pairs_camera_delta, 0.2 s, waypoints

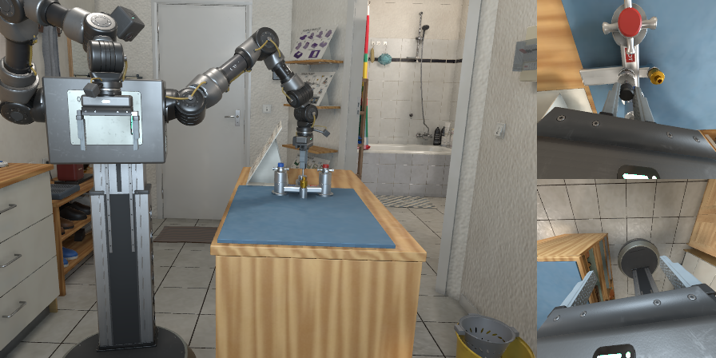R -387 -82 1038, -3 98 21, -98 1 -19, 110. L 141 -56 1712, -3 98 21, -32 19 -93, 23. Base. Camera 1292, 3 -98 -21

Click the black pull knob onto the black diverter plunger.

L: position x=+0 y=+6 z=+1 rotation rx=+0.0 ry=+0.0 rz=-0.1 grip=-23 | base forward=+0 left=+0 turn_left=+0.0
